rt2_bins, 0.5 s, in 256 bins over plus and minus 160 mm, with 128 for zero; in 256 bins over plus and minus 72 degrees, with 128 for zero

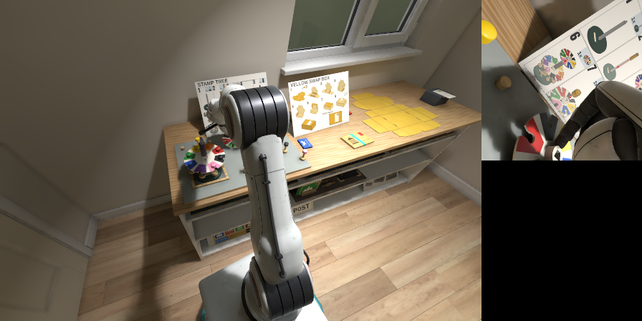R 737 -193 63, -6 -42 -91, 99 -15 0, 10, tips 21 42 177, 22 86 179, 9 62 105, -14 57 93, -30 56 84. Camera 14 120 688, 62 -31 -72, -44 -90 0

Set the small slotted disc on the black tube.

0 125 132 151 128 128 128 255 128 132 127 128 125 126 128 128 123 128 127 123 129 129 124
